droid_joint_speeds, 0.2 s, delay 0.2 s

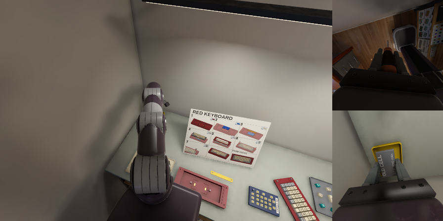R joints 66 87 1 43 0 47 -65, 285 -702 928, 2 -5 -100, 2 100 -5, 43. L joints 16 -5 44 120 0 21 137, 295 255 1115, 0 0 -100, -44 -90 0, 30. Torso joints 896. Base. Head -69 50. Camera -30 -74 1767, 23 -60 -77, -93 -36 0

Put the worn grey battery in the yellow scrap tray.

[-0.02, 0.06, 0.00, -0.05, 0.02, -0.05, 0.00, 0.65, 0.00, 0.00, 0.00, 0.00, 0.00, 0.00, 0.00, 1.00, 0.000, 0.000, 0.000, 0.00, 0.00, 0.00]
